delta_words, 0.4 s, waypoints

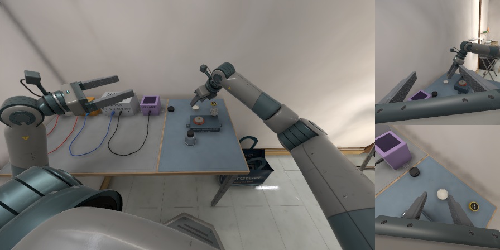R 56 438 594, -33 83 45, 82 1 58, 62. L -243 239 424, 75 7 66, 66 0 -75, 128. Camera 526, 0 73 68, 100 0 0

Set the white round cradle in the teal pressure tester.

R left 2 down 38 away 41 tipaway 1 cw 1 tipleft 1 L right 1 near 1 tipaway 0
